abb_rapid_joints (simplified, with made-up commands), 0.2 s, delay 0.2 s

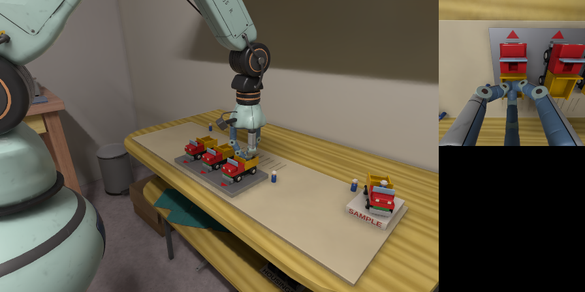R joints 11 30 109 3 34 -74, 454 -91 79, 1 0 -100, 50 87 1, 0, tips 0 -5 147, 6 3 147, -5 4 147. Torso joints 290. Base. Camera -1 -508 384, 59 69 -41, 75 -66 -2
MoveAbsJ [11.2,30.0,108.8,2.9,34.1,-73.7], v10, fine, tool0;
g_MoveTo 0.0;
Set_thumb [0.0,-5.4,146.8];
Set_index [5.6,3.4,146.5];
Set_middle [-5.3,3.9,147.3];
Set_torso [289.8];
Set_base [0.0,0.0,0.0];

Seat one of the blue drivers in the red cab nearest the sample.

MoveAbsJ [11.1,27.8,108.5,2.5,36.5,-73.3], v50, fine, tool0;
g_MoveTo 16.4;
Set_thumb [0.0,12.1,136.1];
Set_index [-15.0,-8.9,130.9];
Set_middle [16.9,-10.0,130.2];
Set_base [-0.2,0.1,0.0];
